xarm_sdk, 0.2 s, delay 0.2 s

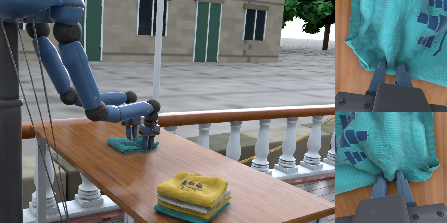R 532 -107 17, 0 17 -98, 100 -1 0, 23. L 535 66 18, 0 -18 -98, -100 1 0, 23. Base. Camera -477 -1854 612, 53 83 -20, 85 -53 6
right.set_servo_cartesian([532.1, -107.0, 17.3, 179.9, -10.0, 89.6])
right.set_gripper_position(207)
left.set_servo_cartesian([535.2, 66.2, 18.1, -179.9, -10.1, -90.3])
left.set_gripper_position(208)
base.move(0.0, 0.0, 0.0)

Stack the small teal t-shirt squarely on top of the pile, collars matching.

right.set_servo_cartesian([525.7, -106.7, 10.1, 180.2, -9.7, 89.5])
right.set_gripper_position(98)
left.set_servo_cartesian([529.7, 66.3, 12.0, -180.0, -9.9, -90.3])
left.set_gripper_position(100)
